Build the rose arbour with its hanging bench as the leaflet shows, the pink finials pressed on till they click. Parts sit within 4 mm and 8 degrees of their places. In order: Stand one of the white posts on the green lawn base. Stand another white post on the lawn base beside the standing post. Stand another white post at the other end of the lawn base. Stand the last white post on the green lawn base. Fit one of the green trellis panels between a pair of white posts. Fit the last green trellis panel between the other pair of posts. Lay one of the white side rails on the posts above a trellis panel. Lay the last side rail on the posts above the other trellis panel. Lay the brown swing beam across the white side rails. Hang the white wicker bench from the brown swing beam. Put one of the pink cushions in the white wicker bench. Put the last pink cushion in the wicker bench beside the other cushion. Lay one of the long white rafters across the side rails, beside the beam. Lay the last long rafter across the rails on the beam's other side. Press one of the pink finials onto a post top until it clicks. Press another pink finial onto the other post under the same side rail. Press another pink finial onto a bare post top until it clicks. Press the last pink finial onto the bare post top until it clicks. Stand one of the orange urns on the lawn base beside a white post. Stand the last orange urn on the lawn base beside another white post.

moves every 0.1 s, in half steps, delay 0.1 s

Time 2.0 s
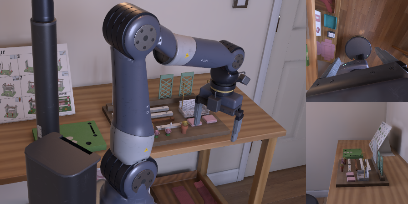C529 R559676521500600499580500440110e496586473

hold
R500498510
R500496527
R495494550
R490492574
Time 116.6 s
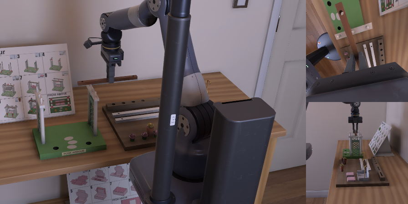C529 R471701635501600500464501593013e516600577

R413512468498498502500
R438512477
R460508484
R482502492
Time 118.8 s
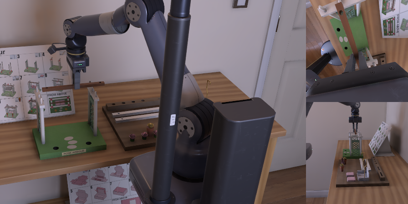C529 R444704626501600499464501593013e504607577

R464502485
R484504493
R498508498
R504510499
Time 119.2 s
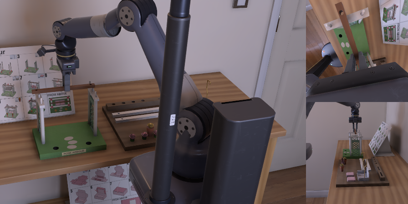C529 R437706623501600499464501593013e499611577

R504508499
R502508500
R502514498
R503518497
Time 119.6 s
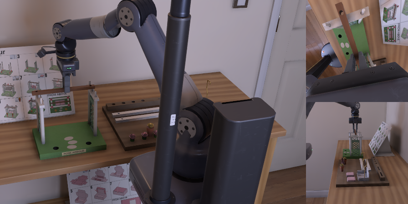C529 R437707624501600500464501593013e498611577

R504522499
R504524499500500498500
hold
hold
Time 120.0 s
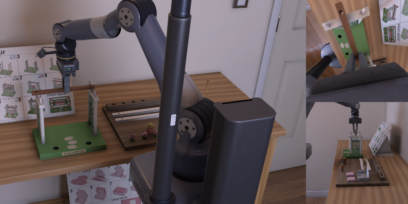C529 R437707624500600500464500593014e498611577

hold
R506506499
R505492497
R504480499
R504472499
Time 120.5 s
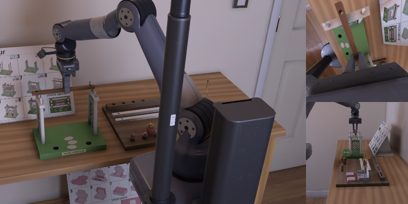C529 R437707623501600499464501593013e498611577

R504482499
R504492499
hold
hold
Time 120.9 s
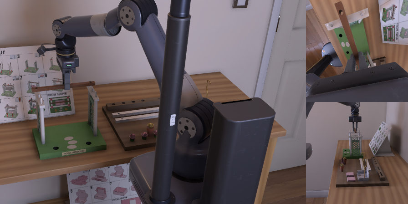C529 R437704623501600500464501593013e499610576

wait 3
R502506500
R502514500
R502516500
R504514499
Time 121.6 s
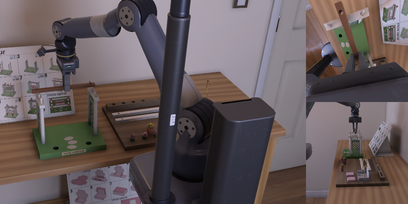C529 R437706624501600499464501593013e498611577

R504512499
R502512500
R502514498
R503518497
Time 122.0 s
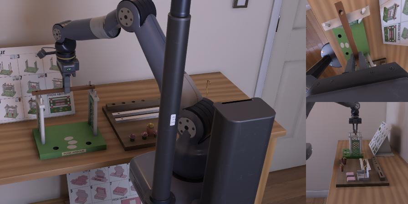C529 R437708624501600500464500593013e498611577

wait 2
R504518499
hold
R504516499
R503506497
R503492497
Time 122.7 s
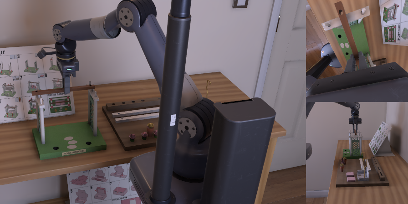C529 R437708624501600500464500593013e498611577

R504480499
R504472499
R504480499
hold
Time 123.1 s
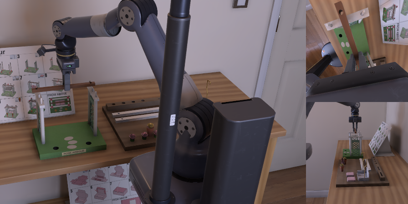C529 R438704623501600500464501593013e499610576

hold
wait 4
R506504501
R511510502
R513514503
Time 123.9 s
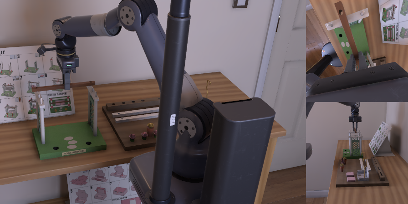C529 R438705624501600500464501593013e499610577

R511512504
R507506503
hold
hold
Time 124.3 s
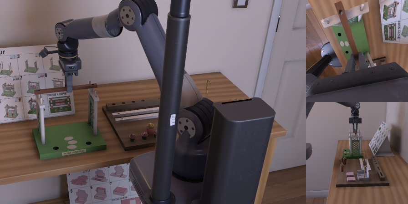C529 R439707624501600499464501593013e500610577

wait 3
R503500497
R503502497500498500500
R504504499
R502506500
R502508500
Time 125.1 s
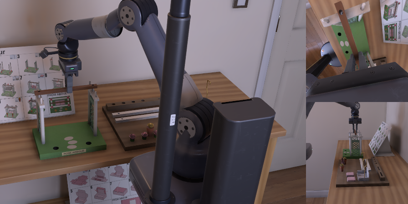C529 R440708624501600499463501593013e499610577

R502506500
R504502499
hold
hold
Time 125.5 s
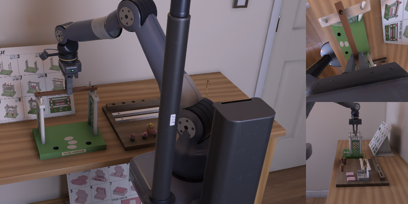C529 R440709624501600499463501593013e499611578

R502502500
R502506500
R502508500
R504506499
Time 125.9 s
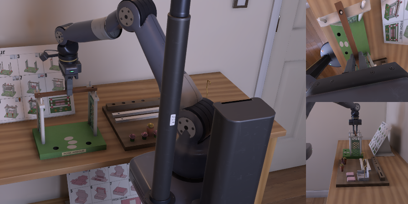C529 R439711624501600499463501593013e498611578

hold
R504500499
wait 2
R502500500500500500513
hold
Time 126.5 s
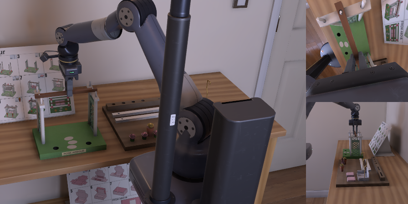C529 R440711624501600499463501593013e499611578

hold
hold
hold
hold
R506478499
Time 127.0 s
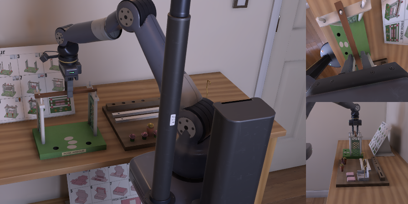C529 R439711624501600499463501593026e498611578

R511456502
R536444513
R563450525500500500520
R585466534
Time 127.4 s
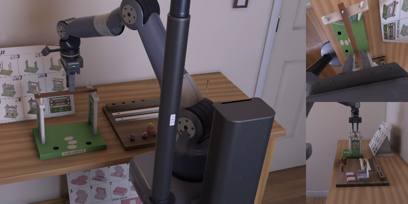C529 R445703626501600499463501593026e505606577

R595484540
R602496545
R602502543
R602502543
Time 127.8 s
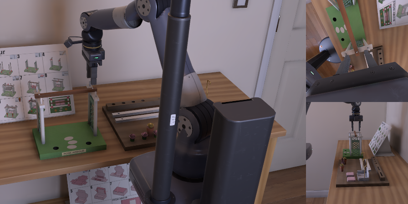C529 R462699634501600499463501593046e513602578

R602502543
R600504543
R600504543
R604504543
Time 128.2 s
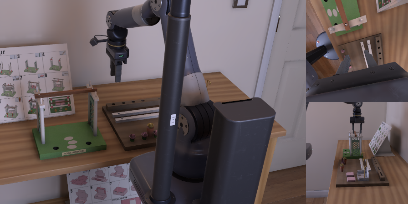C529 R484700643500600499463501593046e523600580

R604504543
R600504543
R602504545
R602504543
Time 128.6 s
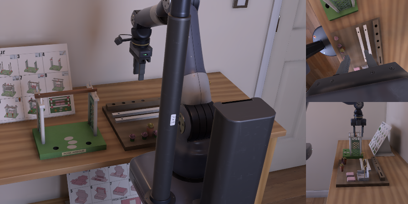C529 R506701653500600499463501593046e532599584

R602504543
R598504544
R600504543
R602504543
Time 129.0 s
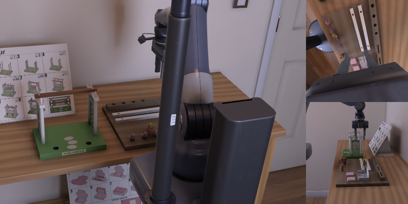C529 R530703664500600499463501593046e542602591

R597502542
R602504543
R599504541
R600504543
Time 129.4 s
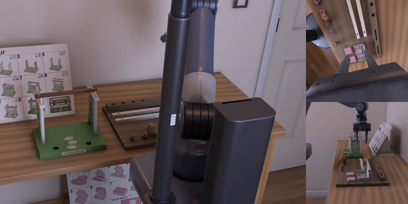C529 R552704673500600499463501593046e551607598

R599504541
R593508539
R584514537
R557522524
